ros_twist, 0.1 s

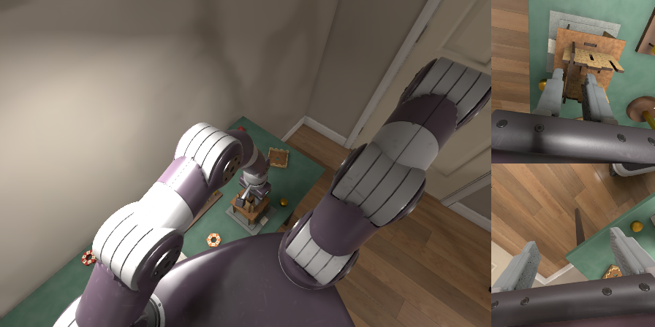R 226 -508 1050, 0 0 -100, 0 100 0, 94. L 324 -173 981, 0 -1 -100, 88 48 0, 28. Base. Camera 7 -28 1748, 51 -18 -84, -34 -94 0

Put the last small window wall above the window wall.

right_twist: {linear: {x: 0.000, y: 0.000, z: 0.000}, angular: {x: 0.00, y: 0.00, z: 0.00}}
right_gripper: {position: 0.094}
left_twist: {linear: {x: 0.103, y: 0.183, z: 0.038}, angular: {x: 0.00, y: 0.00, z: 0.00}}
left_gripper: {position: 0.028}
cmd_vel: {linear: {x: 0.000, y: 0.000}, angular: {z: 0.00}}
